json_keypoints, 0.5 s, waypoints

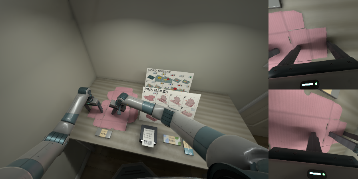R 594 146 15, 10 43 -89, 20 87 45, 0. L 630 305 14, 0 -2 -100, 23 97 -2, 111. Base. Camera 129 -7 807, 68 -6 -73, -9 -100 0
{"right": {"points": [581.3, 94.2, 122.7, 591.7, 137.6, 10.8, 595.8, 155.0, 19.8]}, "left": {"points": [630.9, 307.6, 133.7, 645.4, 368.7, 12.3, 615.2, 241.2, 15.3]}, "base": [0.0, 0.0, 0.000]}

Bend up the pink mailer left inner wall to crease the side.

{"right": {"points": [581.1, 95.6, 102.9, 591.4, 137.6, -9.4, 595.5, 155.2, -0.7]}, "left": {"points": [630.0, 297.2, 161.4, 644.2, 356.2, 39.1, 613.7, 229.9, 43.8]}, "base": [-0.1, -0.1, 0.000]}
